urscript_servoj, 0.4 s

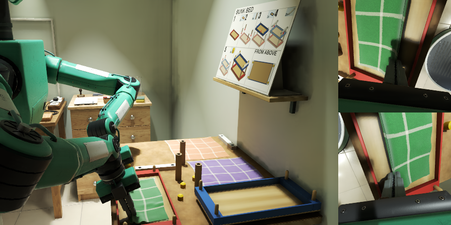R joints 75 69 -110 136 -140 67 -10, 415 -294 32, 34 0 -94, 94 -1 34, 3. L joints 75 -1 -105 107 52 -88 22, 415 -122 31, 34 0 -94, -94 1 -34, 3. Torso joints 625. Base. Camera 361 -998 518, 22 94 -26, 97 -23 0
servoj([1.3029, 1.2116, -1.9116, 2.3769, -2.4493, 1.1694, -0.1659]) # right
rq_move(249) # right
servoj([1.3041, -0.0095, -1.8353, 1.8652, 0.9091, -1.5338, 0.3865]) # left
rq_move(249) # left
set_torso([0.625])
set_base([0.000, 0.000, 0.0000])

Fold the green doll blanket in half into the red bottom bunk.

servoj([1.2993, 1.2144, -1.9120, 2.3799, -2.4620, 1.1688, -0.1617]) # right
rq_move(214) # right
servoj([1.3064, -0.0144, -1.8391, 1.8627, 0.9053, -1.5412, 0.3882]) # left
rq_move(214) # left
